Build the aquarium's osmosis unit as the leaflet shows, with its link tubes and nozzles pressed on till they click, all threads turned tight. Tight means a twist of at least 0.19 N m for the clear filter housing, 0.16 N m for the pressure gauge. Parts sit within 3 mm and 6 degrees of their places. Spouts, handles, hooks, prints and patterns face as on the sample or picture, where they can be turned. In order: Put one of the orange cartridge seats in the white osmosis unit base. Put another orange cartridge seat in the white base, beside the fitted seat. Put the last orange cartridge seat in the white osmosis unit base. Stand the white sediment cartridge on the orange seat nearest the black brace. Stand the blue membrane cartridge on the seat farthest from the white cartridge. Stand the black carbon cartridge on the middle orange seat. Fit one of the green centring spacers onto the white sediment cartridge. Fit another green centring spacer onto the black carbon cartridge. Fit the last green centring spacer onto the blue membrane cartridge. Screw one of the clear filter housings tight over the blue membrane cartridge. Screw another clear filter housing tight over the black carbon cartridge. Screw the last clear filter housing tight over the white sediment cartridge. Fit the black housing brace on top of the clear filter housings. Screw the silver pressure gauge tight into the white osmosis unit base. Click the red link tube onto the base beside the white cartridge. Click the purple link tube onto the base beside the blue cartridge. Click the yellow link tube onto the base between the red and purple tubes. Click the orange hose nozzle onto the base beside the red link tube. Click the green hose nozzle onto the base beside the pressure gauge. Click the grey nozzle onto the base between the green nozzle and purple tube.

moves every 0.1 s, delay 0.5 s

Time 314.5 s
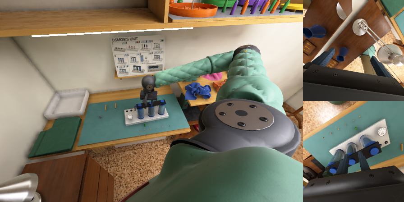C546 R491661383498599511401500483029e614567386 L338585220501600500573500568110e361521095 E457546

R499535495
R501524497e487509504
R501515499e489506503
R501507500
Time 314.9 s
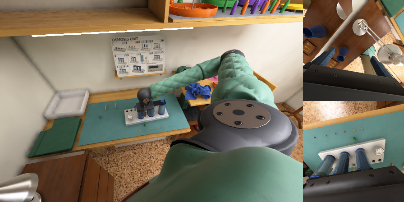C546 R487677375497599512403500476029e604576390 L339585220501600500573499568110e361520095 E457546

R501503499
hold
R501499500
hold
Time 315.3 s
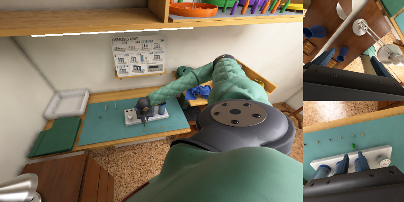C546 R486689374497599512403500476029e599581391 L339585219501600500573500568110e361520095 E457546

hold
hold
hold
hold
R502499500
